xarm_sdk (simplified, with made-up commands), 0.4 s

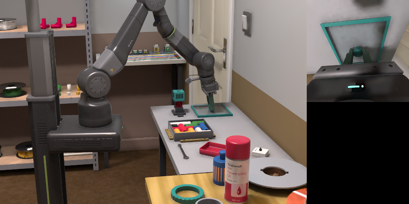R 586 156 25, 17 2 -99, -9 100 0, 27. Base. Camera 285 -1876 654, 1 96 -28, 100 -2 -2
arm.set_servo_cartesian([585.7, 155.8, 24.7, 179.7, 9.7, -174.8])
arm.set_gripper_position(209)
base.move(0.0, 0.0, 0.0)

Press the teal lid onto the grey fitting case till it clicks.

arm.set_servo_cartesian([585.9, 156.0, 47.5, 179.7, 9.7, -174.8])
arm.set_gripper_position(3)
base.move(0.0, -0.1, 0.0)
